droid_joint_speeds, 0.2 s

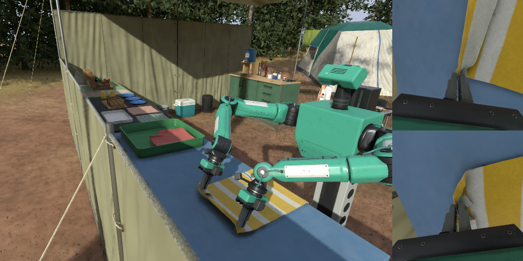R joints 100 27 -110 82 -102 62 -29, 760 -142 62, 43 0 -90, -90 0 -43, 6. L joints 100 24 -111 80 79 -62 -29, 764 121 61, 42 1 -91, -91 1 -42, 5. Torso joints 505. Base. Camera 1278 626 670, -49 -80 -34, -86 51 3

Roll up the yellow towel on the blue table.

[0.00, 0.00, 0.00, 0.00, 0.00, 0.00, 0.00, 0.94, 0.00, 0.00, 0.00, 0.00, 0.00, 0.00, 0.00, 0.94, 0.000, 0.000, 0.000, 0.00]
